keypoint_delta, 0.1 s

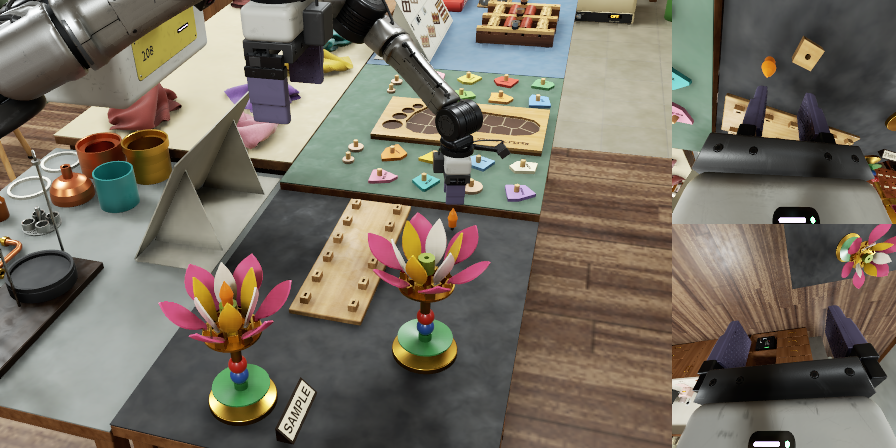R -65 325 753, 0 100 0, 31 0 95, 94. L 215 861 1402, -2 100 0, -4 0 -100, 40. Base. Camera 975, -3 55 83, 100 5 0

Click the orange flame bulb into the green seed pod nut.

R500500500 L500527520505501500506501500 B500500500
